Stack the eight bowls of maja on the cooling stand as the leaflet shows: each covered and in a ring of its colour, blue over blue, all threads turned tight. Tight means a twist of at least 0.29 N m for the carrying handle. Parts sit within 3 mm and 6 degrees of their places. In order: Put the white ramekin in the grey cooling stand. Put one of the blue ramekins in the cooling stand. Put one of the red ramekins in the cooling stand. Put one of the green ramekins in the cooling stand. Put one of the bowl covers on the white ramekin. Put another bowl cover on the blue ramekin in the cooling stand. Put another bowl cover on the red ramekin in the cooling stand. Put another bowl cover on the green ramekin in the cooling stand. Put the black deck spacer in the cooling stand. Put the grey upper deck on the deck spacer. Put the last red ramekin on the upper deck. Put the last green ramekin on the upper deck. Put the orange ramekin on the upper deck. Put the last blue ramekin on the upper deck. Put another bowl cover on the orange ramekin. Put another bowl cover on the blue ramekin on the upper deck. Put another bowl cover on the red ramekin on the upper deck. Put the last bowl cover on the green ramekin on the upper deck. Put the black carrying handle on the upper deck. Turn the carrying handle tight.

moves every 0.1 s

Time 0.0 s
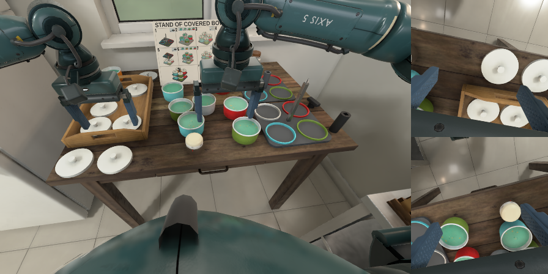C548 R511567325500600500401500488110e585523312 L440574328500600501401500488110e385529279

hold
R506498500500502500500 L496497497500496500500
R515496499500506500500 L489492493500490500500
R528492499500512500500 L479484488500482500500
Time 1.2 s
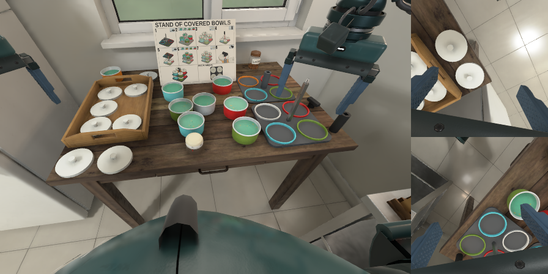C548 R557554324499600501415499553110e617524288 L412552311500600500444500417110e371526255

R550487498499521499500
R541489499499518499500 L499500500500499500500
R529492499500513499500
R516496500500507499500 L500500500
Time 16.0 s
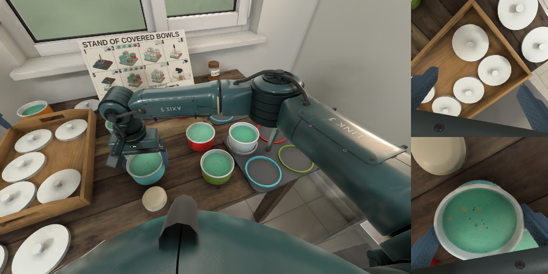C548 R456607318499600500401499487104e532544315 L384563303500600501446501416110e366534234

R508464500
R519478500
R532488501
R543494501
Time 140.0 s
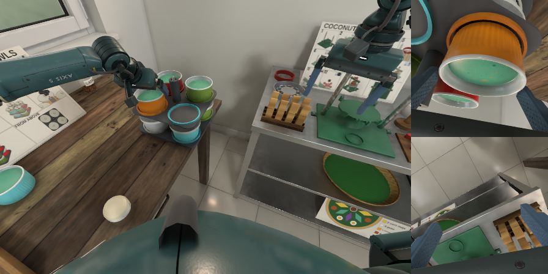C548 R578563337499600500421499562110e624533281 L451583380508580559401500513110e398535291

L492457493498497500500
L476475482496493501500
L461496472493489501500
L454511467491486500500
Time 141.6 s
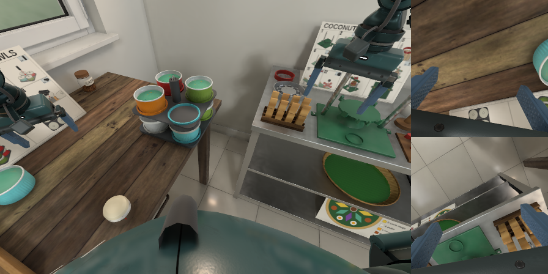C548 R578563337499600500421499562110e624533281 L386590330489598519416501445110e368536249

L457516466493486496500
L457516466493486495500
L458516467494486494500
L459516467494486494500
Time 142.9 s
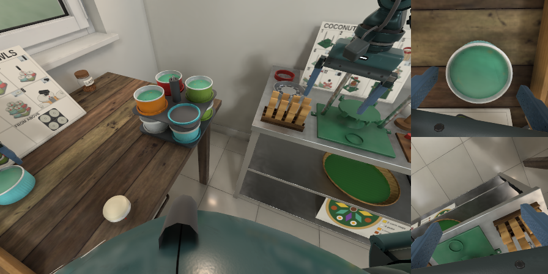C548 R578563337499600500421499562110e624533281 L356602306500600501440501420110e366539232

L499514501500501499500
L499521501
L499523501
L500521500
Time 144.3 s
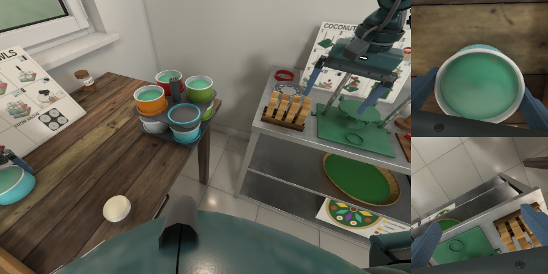C548 R578563337499600500421499561110e624533281 L356614306501600501439501421104e366540234

L508486503500500500490
L515486505500501500500
L525486508
L534486511501502500500
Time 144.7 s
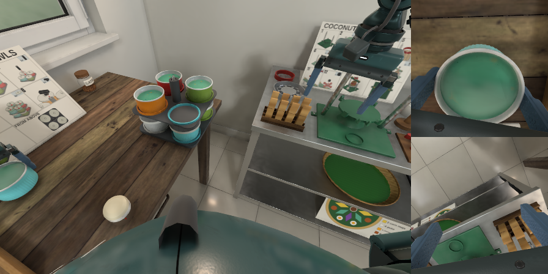C548 R578563337499600500421499562110e624533281 L362609308501600500439501421104e366540235

L542486514501503500500e500496513
L547486515500503500500e501495518
L552484517500503500500e503496523
L553484516500503500500e505497526
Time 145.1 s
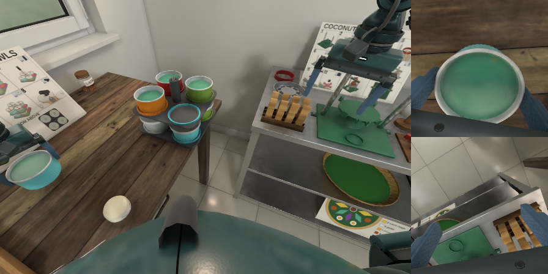C548 R578564337499600500421499561110e624533281 L381604315500600501436501424104e367538241

L553484517500503500500e507496529
L552484517500503500500e508496531
L553484517500503500500e511494534
L553484516500503499500e513494535
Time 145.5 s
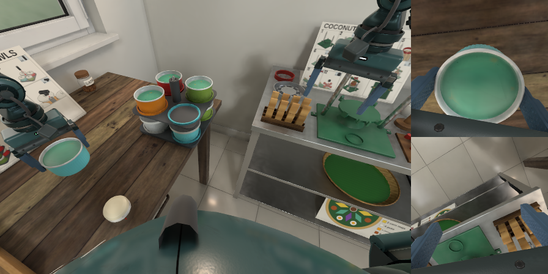C548 R578563337499600500421499562110e624533281 L403598322500600501432500426104e370537254

L553484516500503499500e515493535
L553484516500503500500e518493536
L552484517500503500500e522493538
L552484517500503500500e525491537
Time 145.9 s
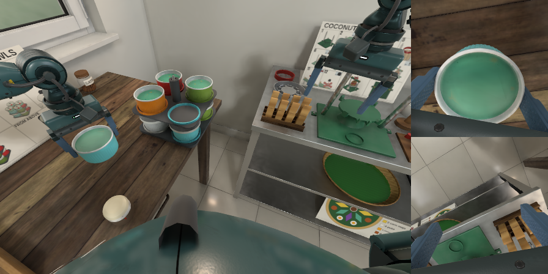C548 R578563337499600500421499562110e624533281 L422592328500600501430500429104e378534270

L553484517501503500500
L553484518501503500500
L551483521500503500500
L549484523500503499500
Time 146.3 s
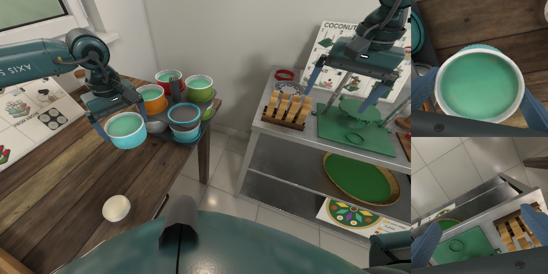C548 R578563337499600500421499562110e623533281 L446585336500600500426500432104e391530286

L548484527501503499500
L546484530501503500500
L543484533500503500500
L540485535500503500500
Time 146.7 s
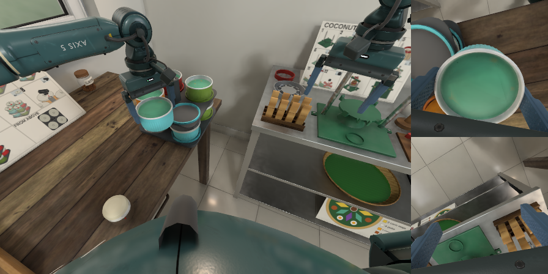C548 R578563337499600500421499562110e623533281 L466579349501600500424500435104e410528298

L535486534501503500500
L530488530
L523494523501502500500
L516503517
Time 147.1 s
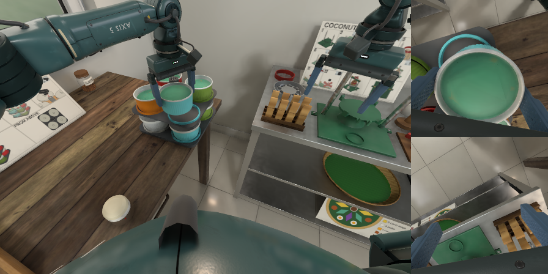C548 R578563337499600500421499562110e623533281 L478575360501600500422501438104e430526304

L509510512501501500500
L504514507
L501512503
hold
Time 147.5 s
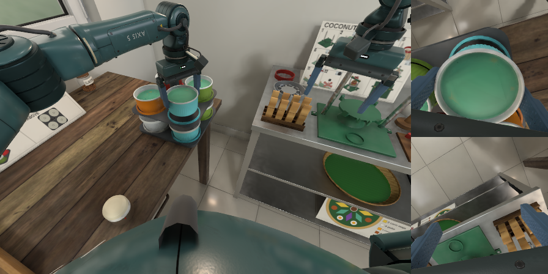C548 R578563337499600500421499561110e623533281 L481581364501600500421501439104e435529305

L500499500
hold
hold
L500504500
L500509499
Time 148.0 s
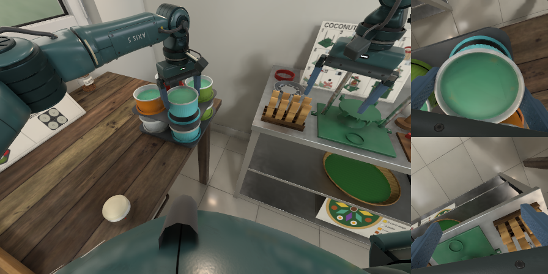C548 R578563337499600500421499561110e623533281 L481581364501600501421501439104e435530305

L499511499
L499509500
L500507500
L500506500
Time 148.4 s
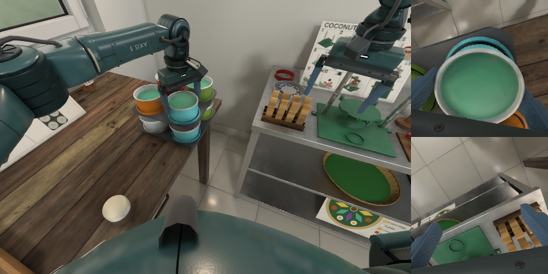C548 R578563337499600500421499562110e623533281 L481586364501600501421501439104e434532305

hold
L500501500
hold
hold
L500498500
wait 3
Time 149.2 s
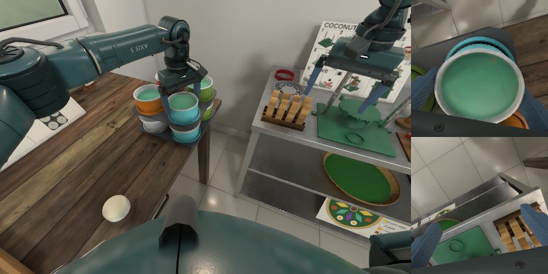C548 R578563337499600500421499562110e623533281 L481587364501600500421501439104e434533305

L500501500500500500510
hold
L500500500
L500492500
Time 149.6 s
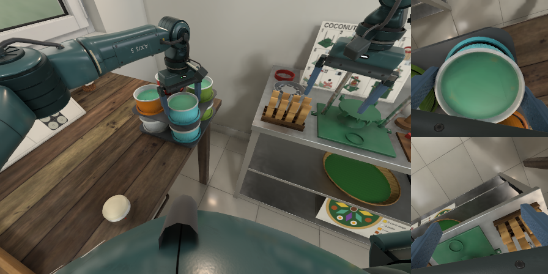C548 R578563337499600500421499562110e623533281 L481587364501600500421501439110e434533306

L500481499
L499465499
L497453499500499500500
L484460491499492499500
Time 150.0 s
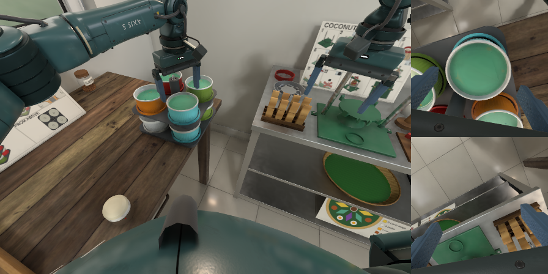C548 R578563337499600500421499562110e623533281 L480571364501600500422501438110e435526305

L467480481498483499460
L453497475498477498460
L450505472498476497460
L449508471497475497460
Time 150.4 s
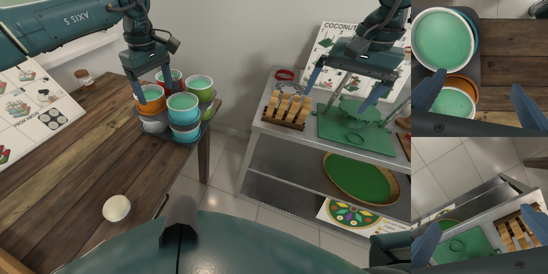C548 R578563337499600500421499561110e623533281 L462570353505600499445502417084e414524299

L449510472497475497460
L449510472498474497465
L450510471498474497500
L450509472498475497500
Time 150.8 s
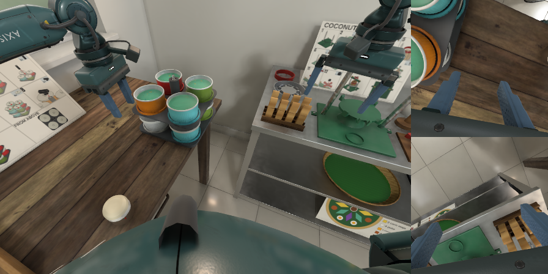C548 R578563337499600500421499561110e623533281 L444573343509600499474502403053e392528286

L450509472498475497500e460504458
L450509473499475497500
L450508473500475497500
L450509473500476497500
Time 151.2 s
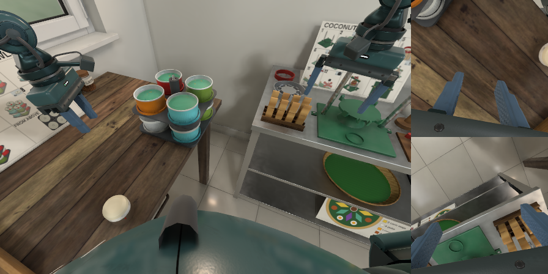C548 R578563337499600500421499562110e623533281 L420577330514599503515501401045e376530267

L450509473500476497500
L450509474500475497500
L450508474501475498500
L449508474501475498500
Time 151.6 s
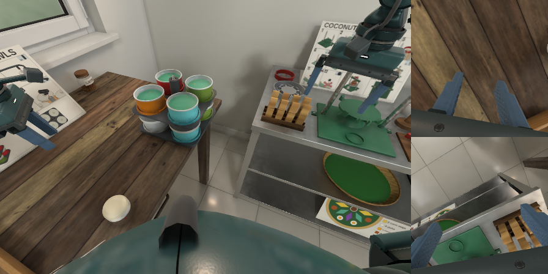C548 R578563337499600500421499562110e623533281 L400581319516598510549501413045e368535246

L449508474501475498500
L450508474501475497500
L449508474502475498500
L449509474502476498500
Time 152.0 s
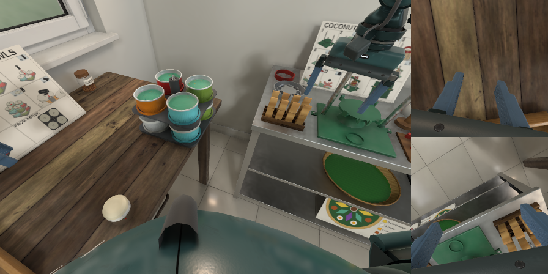C548 R578563337499600500421499562110e623533281 L378584308514597518577500436045e366537226

L449509474502476499500
L449508474503475499500
Re500500501 L448508474503475499500e506506468
L448508474503475499500e506507473
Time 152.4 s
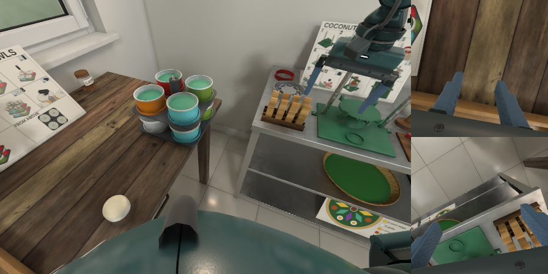C547 R578563337499600500421499562110e623533281 L357588297509596526594500466045e367539211

L449508474503475499500e506505478
L448509473503475500500e506503480
L447508473503476500500e505502485
L448508473503476500500e504501488
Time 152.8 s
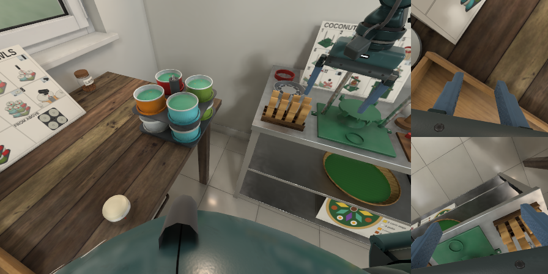C548 R578562337499600500421499562110e623533281 L338591287501595531600500497045e370541203

L448508473503475501500e504501490
L447509473503474501500e502503495
L447508475503475502500
L447508484503473502500
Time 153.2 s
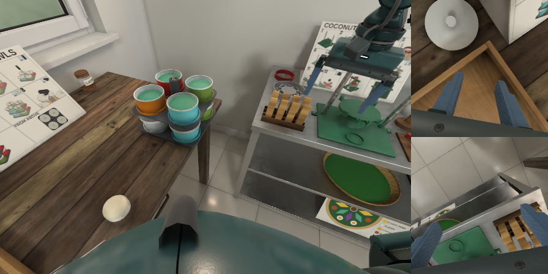C547 R578563337499600500421499561110e623533281 L316594276489593534594499533045e371541201

L448506498503470502500
L455504520503470503500
L465503539502472503500
L476511544502477503500
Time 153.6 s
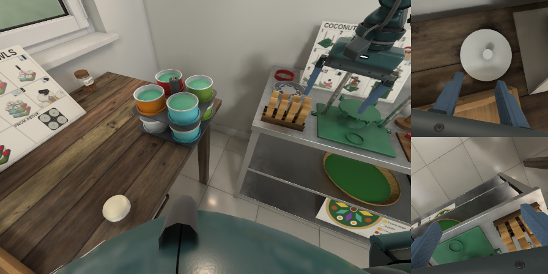C547 R578563337499600500421499561110e623533281 L297596282473592530573499568045e367539215

L484525537501483503500
L491531522501490502500
L497528510
L501518502
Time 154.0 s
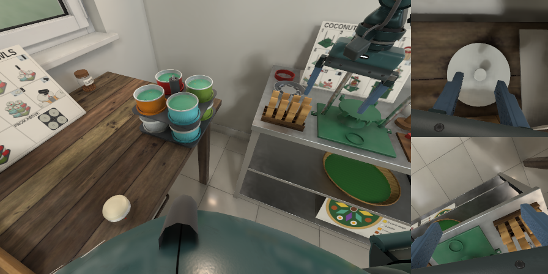C548 R578563337499600500421499562110e623533281 L293608291467591526560500580045e366540229

hold
hold
L500500501
hold
hold
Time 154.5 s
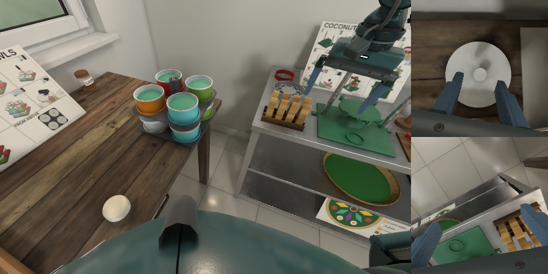C548 R578563337499600500421499562110e623533281 L293609292466591526561500579045e366540229

L498506502
L496515505
L494520506
L494520506
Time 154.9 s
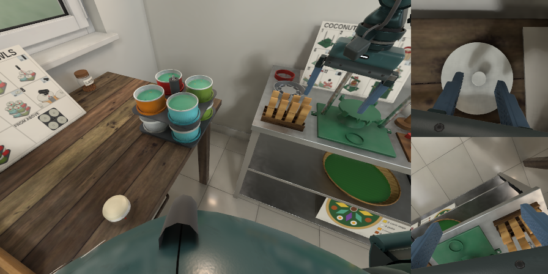C548 R578563337499600500421499561110e623533281 L291614293467591526561500579045e366542234

L495513504
L498506502
hold
L500500500500499500468
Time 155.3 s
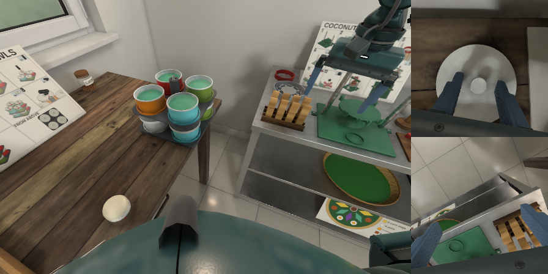C548 R578563337499600500421499561110e623533281 L290617294467591526561500579045e366544239

hold
L500500500500500500500
hold
hold
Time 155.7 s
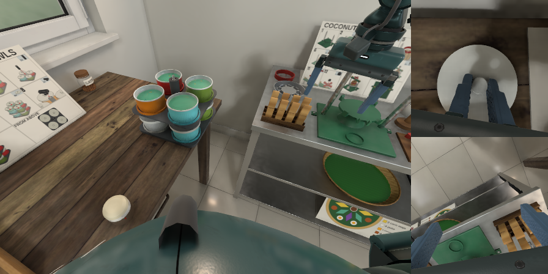C548 R578563337499600500421499562110e623533281 L290617294466591526560500580021e366544239

hold
hold
L500492500
L500481500500500500490
L501465499
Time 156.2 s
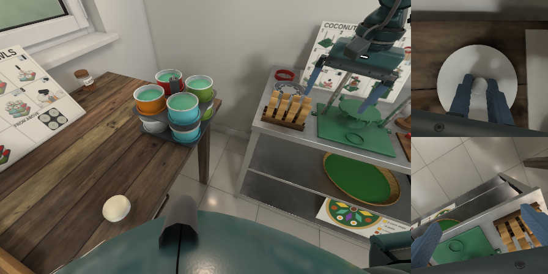C548 R578563337499600500421499562110e623533281 L290614294466591526561500580020e366542237

L503453499
L513450494
L525455488
L537467481
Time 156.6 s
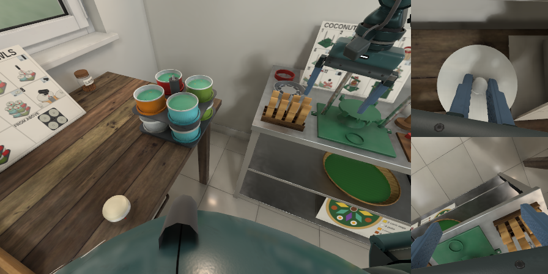C548 R578563337499600500421499562110e623533281 L295595292466590526560500580020e366539224

L546481478e509509447
L551491476e512512449
L553496475e514511454
L553497474e516508458
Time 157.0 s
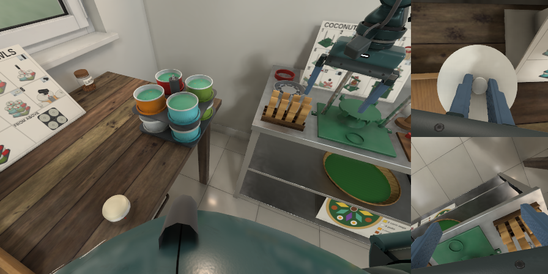C548 R578562337499600500421499561110e623533281 L315588282465590526560500580020e370542202

L554498474e518509461
L555497477
L555496479
L557496485
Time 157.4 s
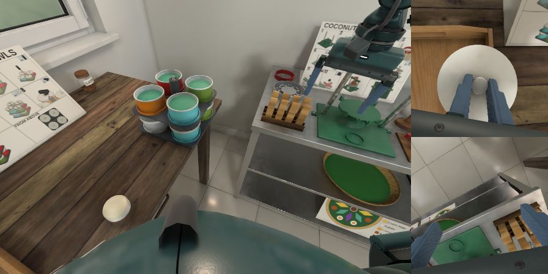C547 R578563337499600500421499562110e623533281 L334587274465590526560500580020e378545187

L558496492e511504485
L558495503
L556494513
L553494524
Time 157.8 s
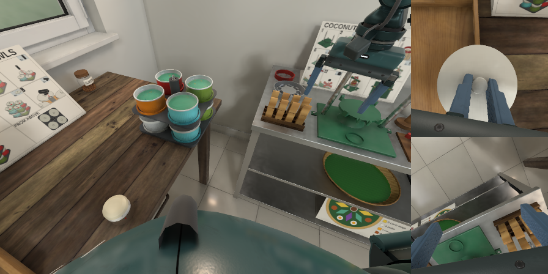C547 R578563337499600500421499562110e623533281 L360584273465590526560500580020e380545185

L549495533
L545495539
L541494543
L538494544
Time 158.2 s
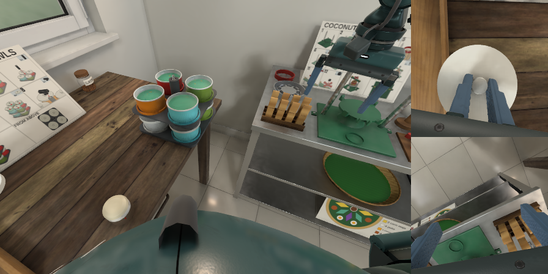C548 R578563337499600500421499562110e623533281 L377582286466590526560500580020e369540205

L537494545
L536494545
L536493545
L536493545e507485566
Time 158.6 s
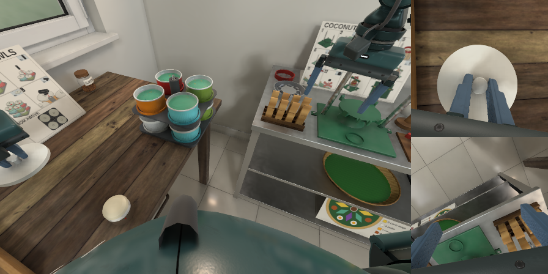C548 R578563337499600500421499561110e623533281 L394578307466591526560500580020e366536235

L537493545e513486565
L536493545e518488561
L537494545e522490557
L536493545
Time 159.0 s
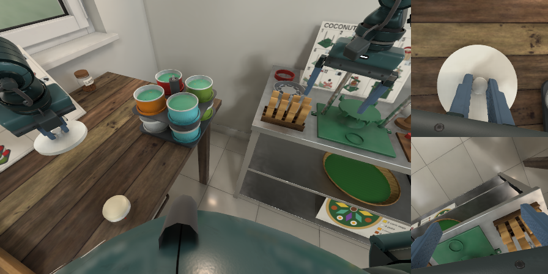C548 R578563337499600500421499561110e623533281 L409576326466591525560500580020e373531261

L536493545
L536494545
L536493545
L536493545
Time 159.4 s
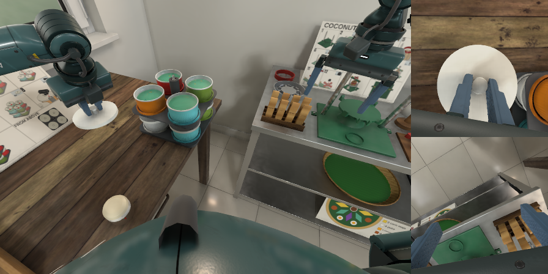C548 R578563337499600500421499561110e623533281 L424573345467591525560500580020e387528281

L536493545
L536493545
L535493545
L535494544
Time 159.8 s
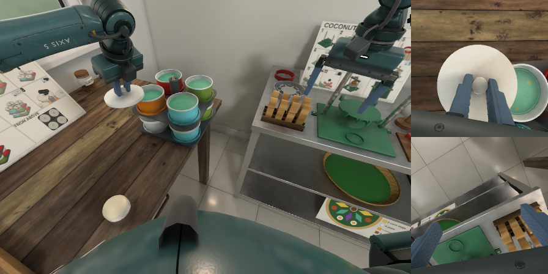C548 R578563337499600500421499562110e623533281 L439570363467591525560500580020e406526296

L534494543
L526500533
L515509520
L504511510
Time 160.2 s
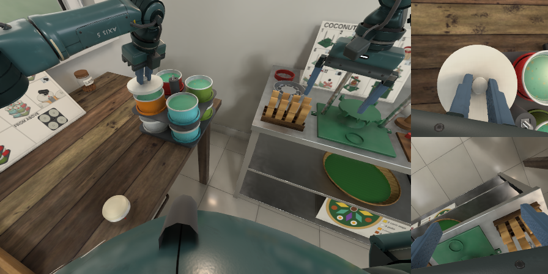C548 R578563337499600500421499561110e623533281 L450570377467591525560500580020e424527303

hold
hold
hold
L500506499
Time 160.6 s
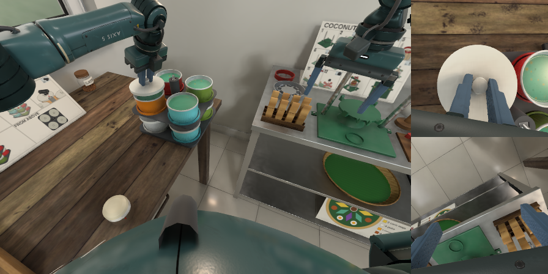C548 R578563337499600500421499561110e623533281 L450572378467591526561500580020e425528303

L500511499
L500513499
L499511500
L499510500
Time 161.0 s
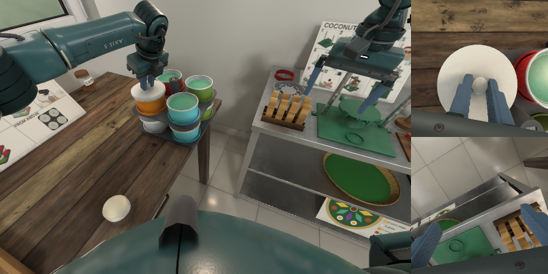C548 R578563337499600500421499562110e623533281 L450576377467591526561500580020e424530303

L500508500
L500505500
hold
hold
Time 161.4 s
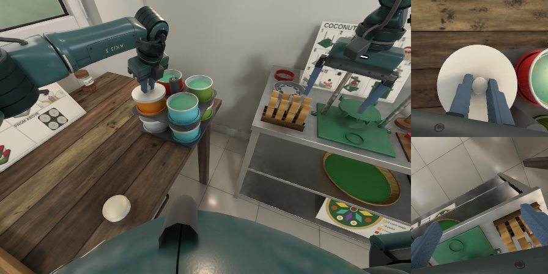C547 R578563337499600500421499562110e623533281 L450578378467591526561500580020e424531303

L500502500500500500516
hold
hold
hold
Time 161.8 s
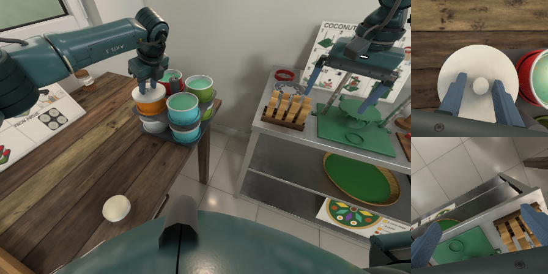C547 R578563337499600500421499562110e623533281 L450579377467591526561500580036e424531303

L500494500
L500484500
L493474496500504500500
L482469489500510500500
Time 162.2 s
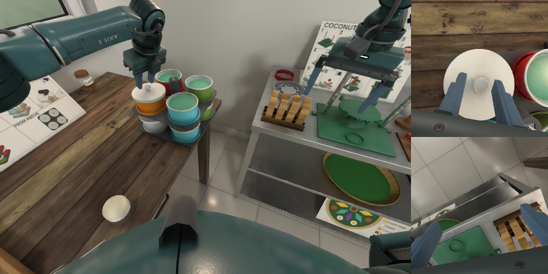C548 R578563337499600500421499562110e623533281 L448571376468591527564500577036e422528303

L468475482500517500500
L460490477500522500500e441492471
L456501474500525500500e438499464
L455504473499525500500e441507459
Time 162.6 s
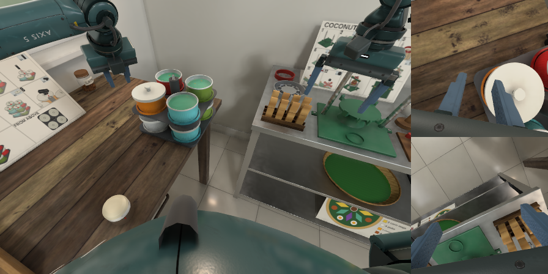C548 R578562337499600500421499561110e623533281 L432567367478590537585499553036e400525291

L456504473499525500500e448510457
L457505473499524500500e454509454
L463504477500521500500
L474502483500515500500
